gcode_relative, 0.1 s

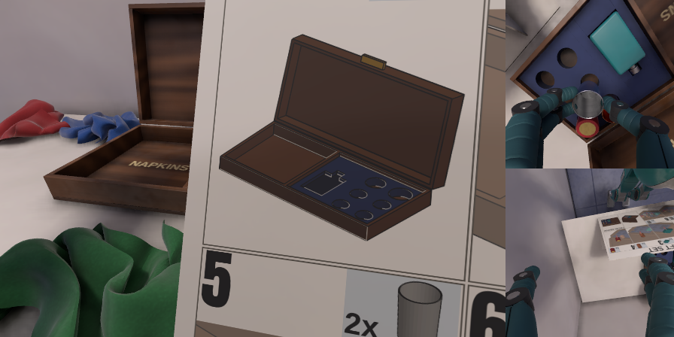R 310 -393 475, 0 0 -100, 0 100 0, 126, tips 0 -75 146, 12 74 147, -12 74 147. L 528 60 112, -1 0 -100, 61 79 0, 29, tips 0 23 145, 12 -23 146, -12 -24 146. Base. Head 17 29. Camera 195 27 203, 84 26 -48, 30 -96 0

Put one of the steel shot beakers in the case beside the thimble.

T2 G91 G1 X0.0 Y0.0 Z0.0 A0.0 B0.0 C0.0 S14.6
